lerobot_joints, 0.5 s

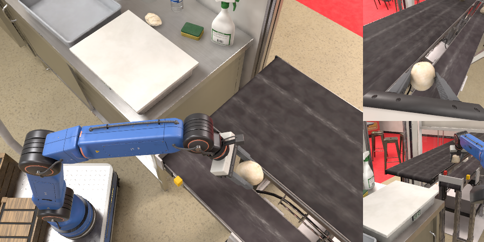R joints -1 13 70 -10 60 -163, 1089 -92 1036, 61 -14 -78, -23 -97 -1, 71. Camera 925 -470 2036, -5 50 -86, 100 2 -5
{"j1.pos": -1.4, "j2.pos": 13.1, "j3.pos": 69.8, "j4.pos": -10.1, "j5.pos": 59.9, "j6.pos": -162.8, "grip.pos": 55}

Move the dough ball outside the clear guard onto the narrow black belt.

{"j1.pos": 1.7, "j2.pos": 7.1, "j3.pos": 82.4, "j4.pos": -8.8, "j5.pos": 56.2, "j6.pos": -163.7, "grip.pos": 54}
